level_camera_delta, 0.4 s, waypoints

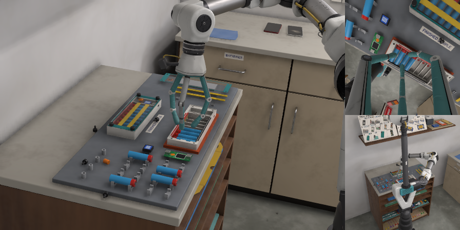R 80 692 1397, -4 99 -12, 28 13 95, 38, tips 0 -25 199, 22 12 201, -22 12 200. Base. Camera 757, 3 43 90, 100 -7 0

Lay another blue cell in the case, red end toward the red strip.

R393498377513501496501i499501499m500501500 B500500500
